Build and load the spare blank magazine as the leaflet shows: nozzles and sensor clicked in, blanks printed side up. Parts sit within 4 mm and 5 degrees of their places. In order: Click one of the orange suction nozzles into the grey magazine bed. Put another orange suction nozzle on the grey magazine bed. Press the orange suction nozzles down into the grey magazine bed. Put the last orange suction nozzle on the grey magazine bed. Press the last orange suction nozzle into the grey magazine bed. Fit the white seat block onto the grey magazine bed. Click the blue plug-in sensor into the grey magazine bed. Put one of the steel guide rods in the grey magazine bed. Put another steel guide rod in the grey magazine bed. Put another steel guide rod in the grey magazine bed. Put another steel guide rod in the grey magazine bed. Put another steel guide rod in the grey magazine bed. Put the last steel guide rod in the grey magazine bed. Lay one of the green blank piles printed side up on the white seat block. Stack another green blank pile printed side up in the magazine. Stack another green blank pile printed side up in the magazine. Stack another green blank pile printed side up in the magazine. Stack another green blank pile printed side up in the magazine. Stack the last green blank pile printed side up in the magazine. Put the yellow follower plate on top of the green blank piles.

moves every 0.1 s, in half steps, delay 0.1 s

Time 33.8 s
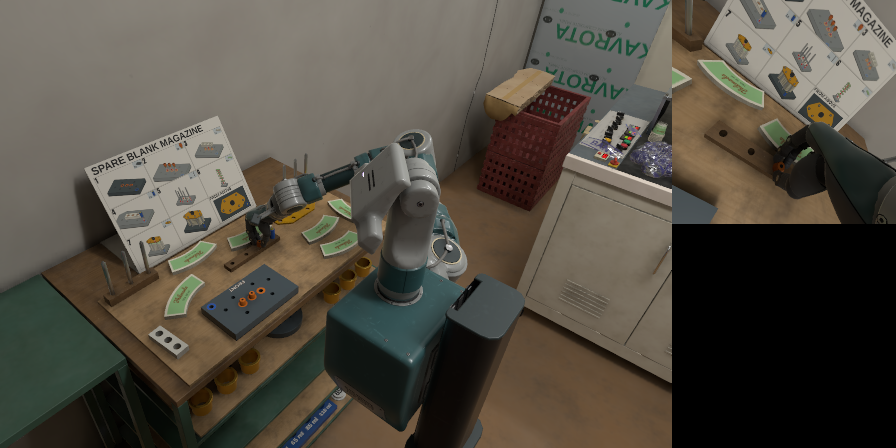C538 R456726515500600500423500564007t515534624i525557626m506557625r490540563l479539557e554650511

R499458494l500500498
R502438480500504500500r500500497l500500498
R507430461500506500500
R510444428500510500500r500501497l500501498e495470493
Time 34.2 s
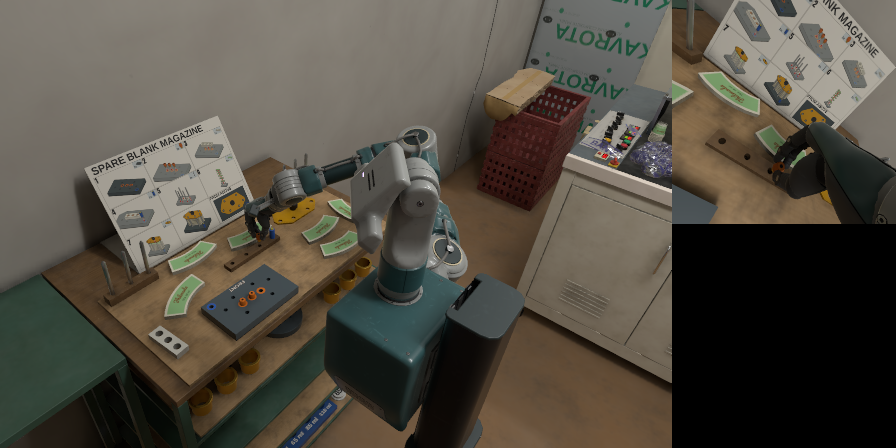C538 R456716513500600500424500565008t515534624i524557626m506557625r490540560l479540554e555647510

R512468402500516500500e479472493
R513486388500518500500t502513496i498491497m499495498l500501498e461474491
R514496386500518500500t502514496m499494498r499501498e451480491
R514504386500518498500t502516495i498490496m500493497e437482490
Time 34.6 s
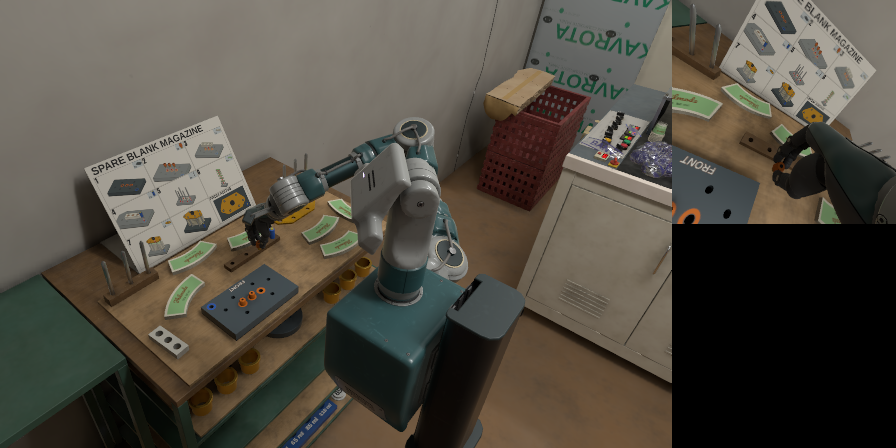C538 R459710493499600500432499573007t515534624i524557626m506557625r490541557l478541552e552641509

R513512390500518498500m500494497r500501499l500501499e425486487
R511522406500514500500r500502499e426492483
R509530426498512500500
R506534456
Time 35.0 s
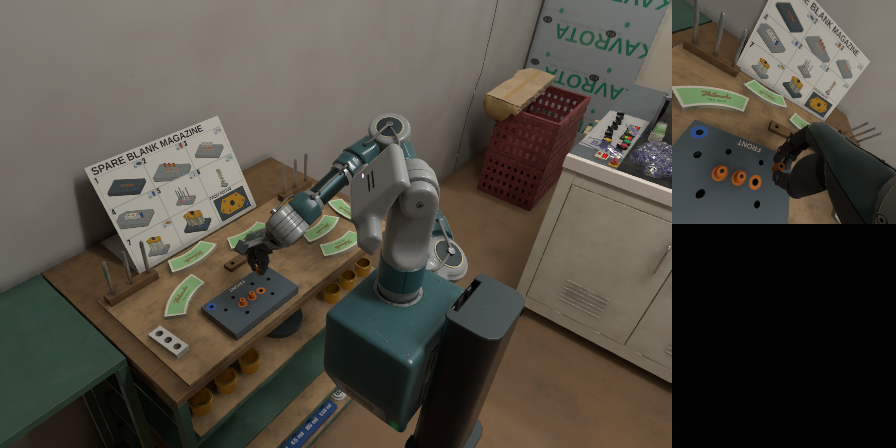C538 R461713472500600501440499580007t515534624i524557626m506556625r490543556l478542551e537638506

R502532480
R501520494500500500500
hold
hold
